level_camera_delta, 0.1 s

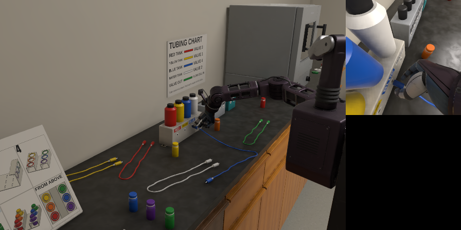R 119 598 1460, -68 73 -9, 48 53 70, 14, tips 12 21 105, 13 58 105, 5 37 62, -9 34 55, -18 33 50. Base. Camera 653, 0 35 94, 100 -1 0

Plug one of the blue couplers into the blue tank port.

R501502498503503505499t500500500i500500500m500500500r500500500l500500500 B500500500
